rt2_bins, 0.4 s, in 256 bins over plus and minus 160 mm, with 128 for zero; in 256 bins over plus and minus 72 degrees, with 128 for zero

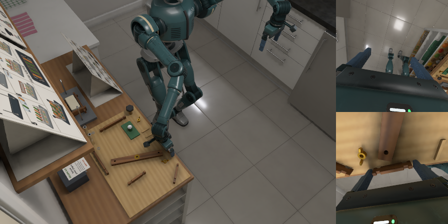R 501 -457 32, 0 17 -98, -100 2 0, 110. L 540 209 391, 0 0 -100, 0 -100 0, 110. Base. Camera 1082 -952 1403, -44 39 -81, 65 76 1

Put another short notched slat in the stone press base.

0 128 128 126 128 128 128 93 128 128 128 128 128 128 0 128 128 128
